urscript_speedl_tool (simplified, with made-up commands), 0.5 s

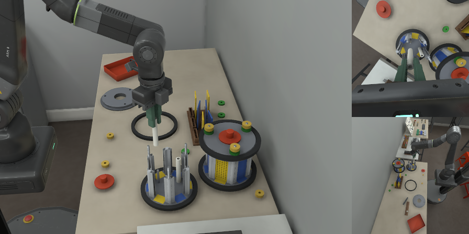R -73 639 858, 0 100 0, 65 0 76, 13. Base. Camera 903, -1 59 81, 100 2 0

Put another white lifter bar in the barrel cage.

speedl(in_tool([-0.002, -0.002, 0.141, 0.00, 0.00, 0.00]), a=5)
rq_move(254)
set_base([0.000, 0.000, 0.000])
